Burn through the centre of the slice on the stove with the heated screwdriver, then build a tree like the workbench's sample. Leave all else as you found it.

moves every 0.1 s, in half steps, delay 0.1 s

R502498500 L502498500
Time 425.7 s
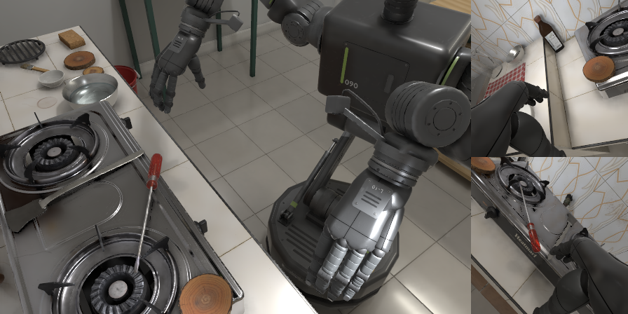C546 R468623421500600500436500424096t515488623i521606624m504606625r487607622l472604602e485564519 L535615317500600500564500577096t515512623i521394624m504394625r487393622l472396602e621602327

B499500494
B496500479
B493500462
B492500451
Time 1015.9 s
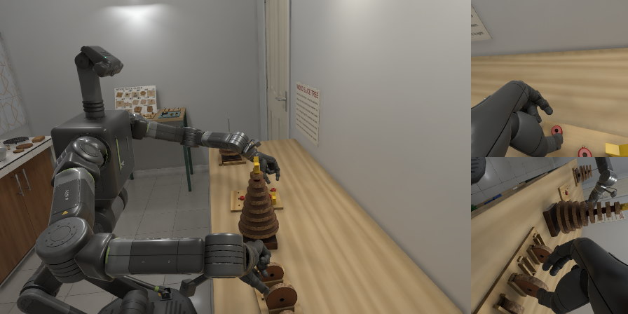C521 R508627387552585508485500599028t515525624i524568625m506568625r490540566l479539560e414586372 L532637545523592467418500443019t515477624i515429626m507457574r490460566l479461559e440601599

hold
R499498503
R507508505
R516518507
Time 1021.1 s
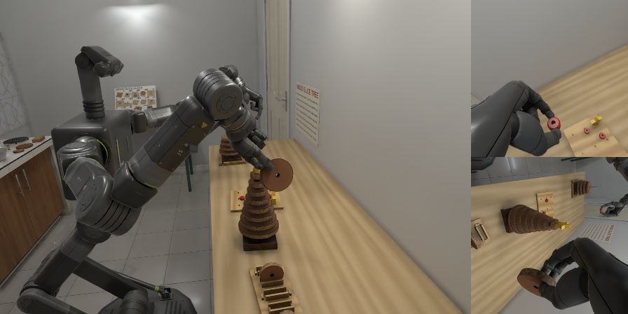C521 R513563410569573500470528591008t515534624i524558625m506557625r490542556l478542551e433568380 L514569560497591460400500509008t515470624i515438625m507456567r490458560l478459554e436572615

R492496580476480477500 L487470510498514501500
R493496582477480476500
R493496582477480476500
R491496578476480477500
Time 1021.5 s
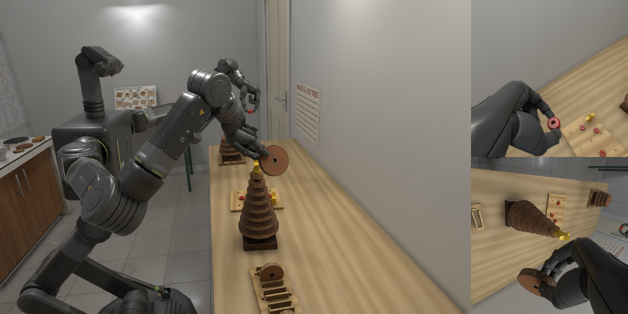C521 R512562427580560499465549580008t515534624i524558625m506557625r490542556l478542551e435570381 L512563562493591459402500518008t515470624i515438625m507456567r490458560l478459554e437568614

R490496581475478475500
R491496578476480477500
R492496580476480477500
R494494579476480477500
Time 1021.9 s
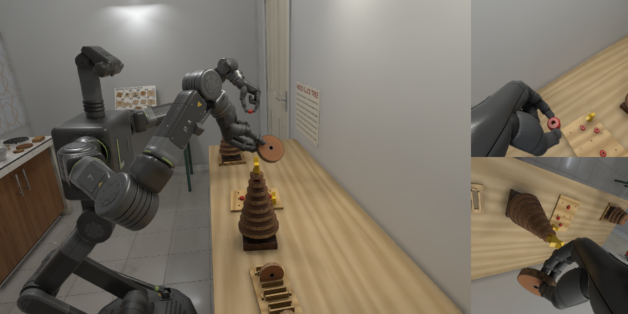C521 R512562444589545502464568564008t515534624i524558625m506557625r490542556l478542551e440570386 L512564562493591459402500517008t515470624i515438625m507456567r490458560l478459554e437568614

R493496577476480477500
R493496577477480474500
R493498577477480474500
R494496576476480477500e530484538
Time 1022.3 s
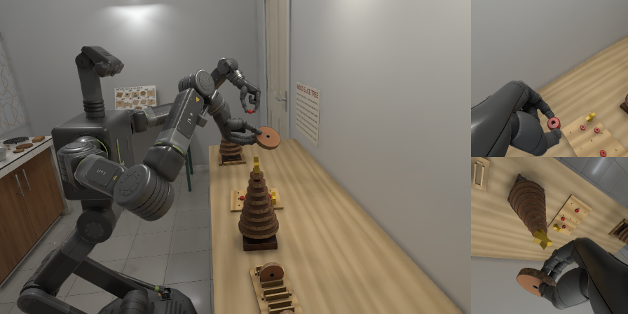C521 R511561461595529509470584545008t515534624i524557625m506557625r490542556l478542551e447569392 L512564562493591459402500517008t515470624i515438625m507456567r490458560l478459554e437568614

R494496576476480477500
R493496577475480475500
R492498576476480477500
R493496575476480477500
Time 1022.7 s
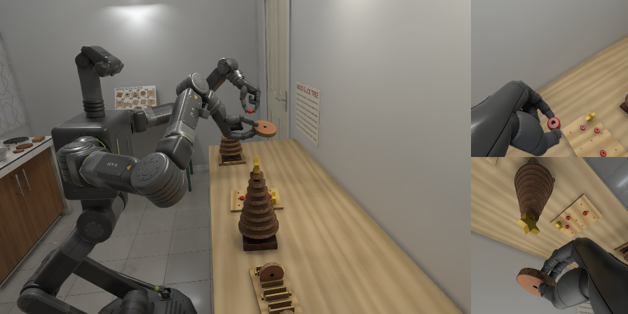C521 R510560478597515519481595525008t515534624i524557625m506557625r490542556l478542551e454566401 L512564562493591459402500517008t515470624i515438625m507456567r490458560l478459554e437568614

R495496574476482477500t501520493m500488494r500501499 L497496499
R494496572476482477500
R495496560479484479500
R494496547485486485500
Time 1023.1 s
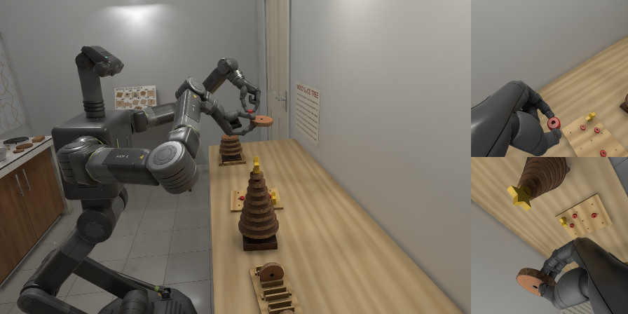C521 R510559494595504530495600505008t515534624i524557625m507556625r490543556l478542551e460563411 L512564562493591459402500517008t515470624i515438625m507456567r490458560l478459554e437568614

R496498525492492490500
hold
R499498498
hold
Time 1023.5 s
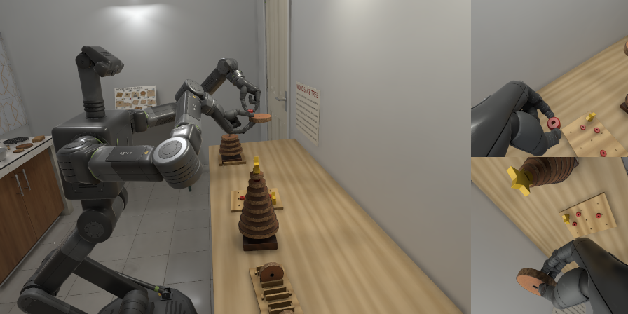C521 R509559499594500534500600500008t515534624i524557625m507556625r490543556l478542551e461562416 L512564562493591459402500517008t515470624i515438625m507456567r490458560l478459554e437568614

hold
hold
R498498497
R497500495 L498498497
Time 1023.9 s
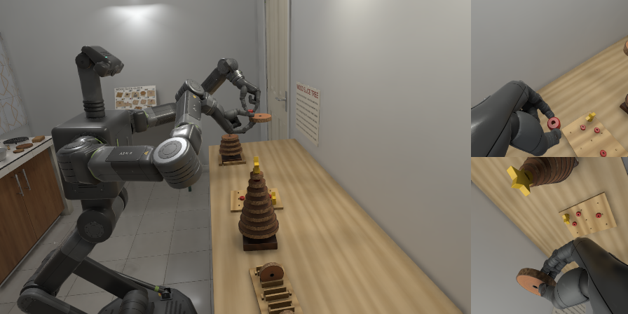C521 R509559499594500534500600500008t515534624i524557625m507556625r490543556l478542551e461562416 L512564562493591459402500517008t515470624i515438625m507456567r490458560l478459554e437568614

hold
hold
hold
Ri499493497
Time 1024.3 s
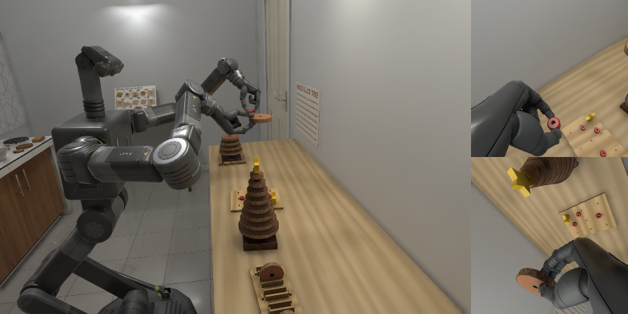C521 R509559499594500534500600500008t515534624i524557625m507556625r490543556l478542551e461562415 L512564562493591459402500517008t515470624i515438625m507456567r490458560l478459554e437568614

B499504500
B498511500
B497519500
Ri498493498m498487493 B496527500
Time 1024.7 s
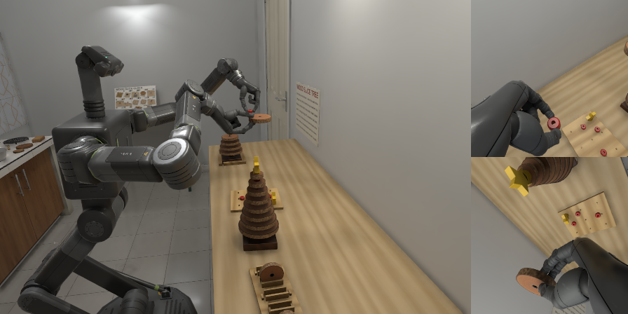C521 R509559500594500534500600501008t515534624i524557624m507557625r490543556l478542551e461562417 L512563564492591460402500517008t515470624i515438625m507456567r490458560l478459554e436568616

B494535500
B493542500
B492547500
B491552500
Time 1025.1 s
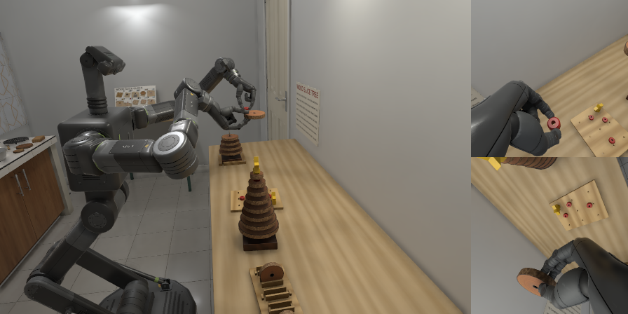C521 R504559519594500534500600500008t515534624i523558625m507556625r490543556l478542551e456562436 L507564583493591459402500517008t515470624i515438625m507456567r490458560l478459554e431568634

B490557499
B490561499
B490564500
B489566500
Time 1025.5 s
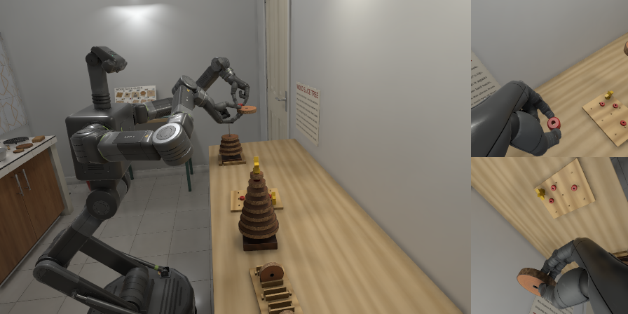C521 R499559540594500534500600500008t515534624i523558625m507556625r490543556l478542551e451562454 L502563604493591460402500518008t515470624i515438625m507456567r490458560l478459554e427568652

B489566500
B489567499
R496496497 B489566500
B489565500
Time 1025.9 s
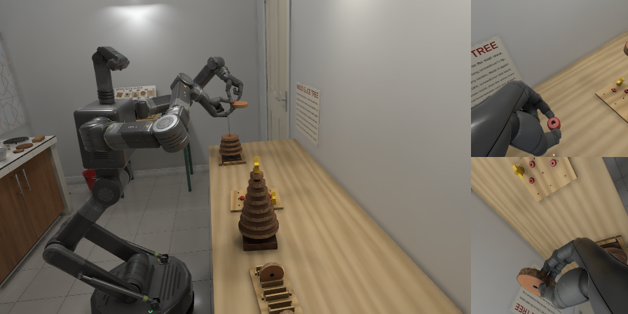C521 R491559572594500534500600500008t515534624i523558625m507556625r490543556l478542551e442562488 L494564635493591459402500518008t515470624i515438625m507456567r490458560l478459554e419568687

B489561500
B490557499
R499498494500500500500 B491552500
L498498492502500499500 B493547500
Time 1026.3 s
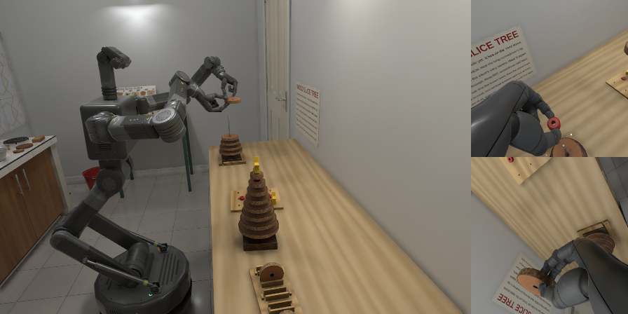C521 R485559594594500534500600500008t515534624i523558625m507556625r490543556l478542551e437562507 L488564657493591459402500518008t515470624i515438625m507456567r490458560l478459554e414568706

B494540500
B494534499
B495526500
B497519500
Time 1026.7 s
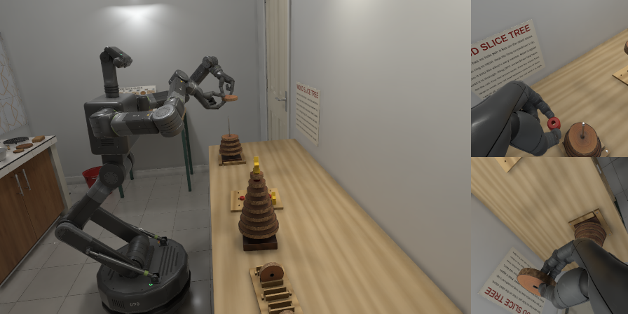C521 R481559611594500534500600500008t515534624i523558625m507556625r490543556l478542551e432562527 L484564674493591460402500518008t515470624i515438625m507456567r490458560l478459554e409568726

B498511500
hold
hold
hold
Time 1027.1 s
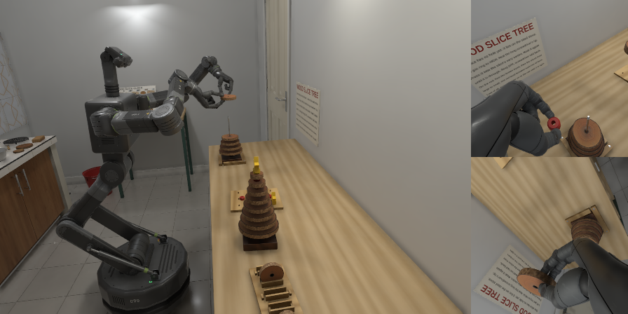C521 R480559613594500534500600500008t515534624i523558625m507556625r490543556l478542551e431562530 L483564677493591460402500518008t515470624i515438625m507456567r490458560l478459554e408568729

L497496499
hold
hold
hold
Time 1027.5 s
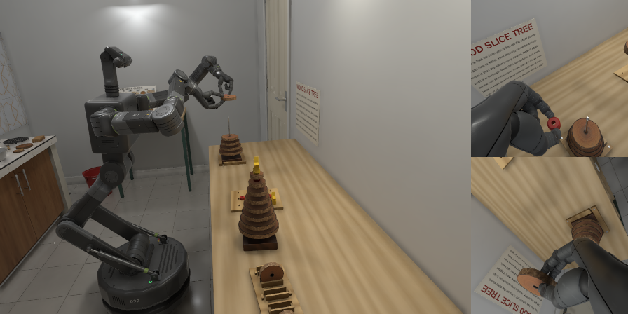C521 R480559613594500534500600500008t515534624i523558625m507556625r490543556l478542551e432562530 L483564676493591460402500518008t515470624i515438625m507456567r490458560l478459554e408568728

hold
hold
L500510484
L502526471
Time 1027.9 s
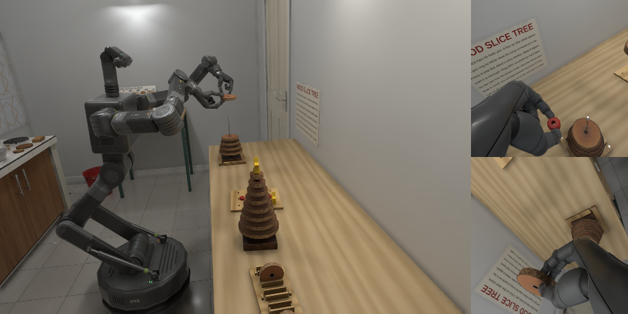C521 R480559613594500534500600500008t515534624i523558625m507556625r490543556l478542551e432562530 L484564676493591460402500518008t515470624i515438625m507456567r490458560l478459554e408569728

L504540459499500498500
L507546450501500497500
L507550446501500497500
L506548449
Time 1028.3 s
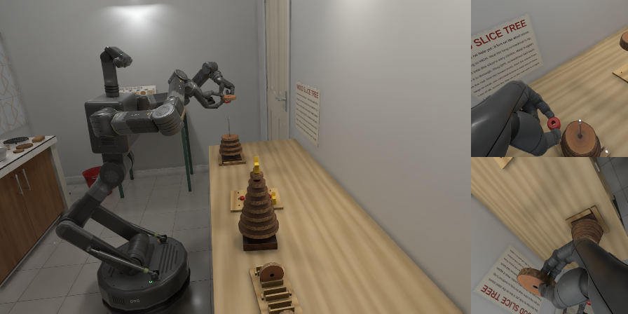C521 R480559613594500534500600500008t515534624i523558625m507556625r490543556l478542551e432562530 L485573668494591460402501518008t515470624i515438625m507456567r490458560l478459554e409573727

L505542456499500498500
L504532466
L500518479
hold
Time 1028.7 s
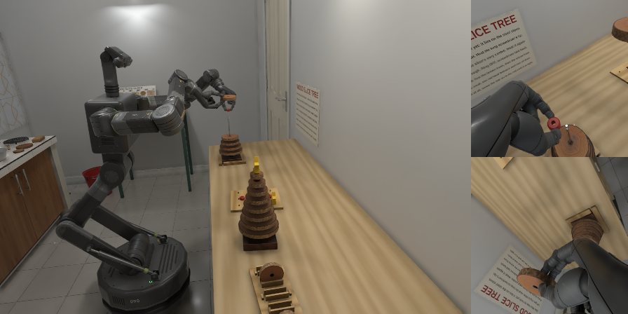C521 R480559613594500534500600500008t515534624i523558625m507556625r490543556l478542551e432562530 L486581659494591460402502518008t515470624i515438625m507456567r490458560l478459554e411578725

hold
hold
L498502492
L496506484
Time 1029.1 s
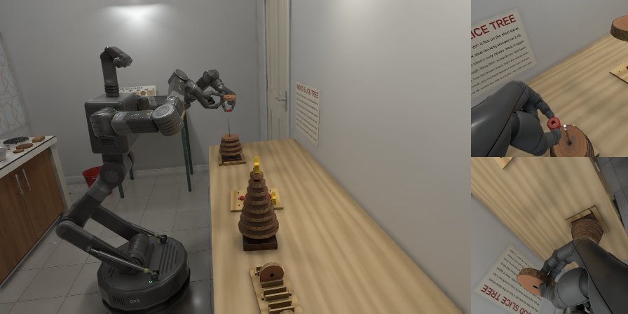C521 R480559613594500534500600500008t515534624i523558625m507556625r490543556l478542551e432562530 L486582659495591460402502518008t515470624i515438625m507456567r490458560l478459554e411578724

L494508481501500497500
L495508482
L495508487
L497508490
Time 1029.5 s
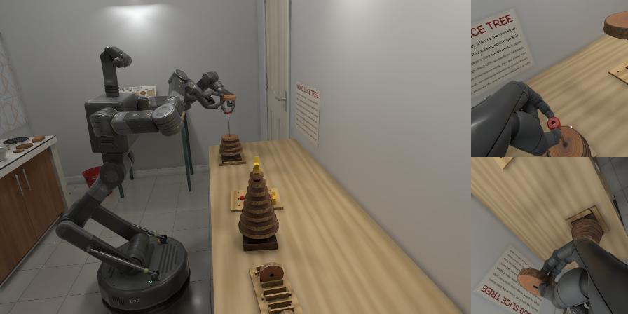C521 R480559613594500534500600500008t515534624i523558625m507556625r490543556l478542551e432562530 L486584655496591460402503518008t515470624i515438625m507456567r490458560l478459554e411580724

L497508495
L497510499
L498512501
L497516499
